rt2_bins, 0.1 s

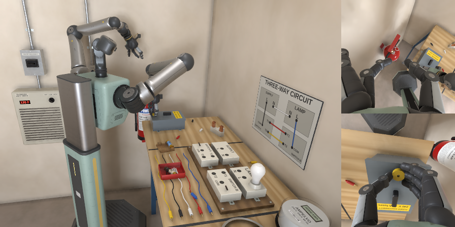R 401 -77 101, 2 0 -100, 47 88 1, 23, tips 0 -20 145, 23 15 145, 0 21 147, -23 14 145. L 503 167 448, 54 -10 -84, -16 -99 1, 27, tips 0 24 145, 23 -102 129, 0 -22 146, -23 -103 129. Base. Camera -702 -1111 721, 72 58 -38, 64 -77 2

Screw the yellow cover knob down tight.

0 128 128 128 128 127 83 236 128 126 129 128 128 128 128 132 129 128 128 128 128 128 128 128 128 128 199 128 128 128 128 128 128 128 128 128 128 128 128 128 128 128
